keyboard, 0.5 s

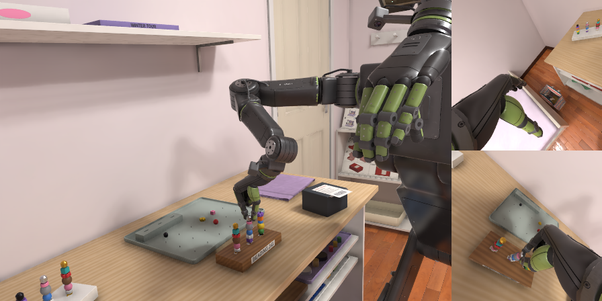R 35 398 919, 0 100 0, -78 0 62, 2, tips 13 32 126, 17 54 126, 7 44 71, -10 41 63, -21 41 57. L 213 107 458, 0 100 0, 85 0 53, 96, tips 15 12 123, 21 -106 124, 4 -106 125, -13 -107 122, -28 -104 102. Base. Camera 511, -2 22 97, 100 7 0

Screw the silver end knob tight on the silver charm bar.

R> z6 thumb -9 -13 2 index 4 13 2
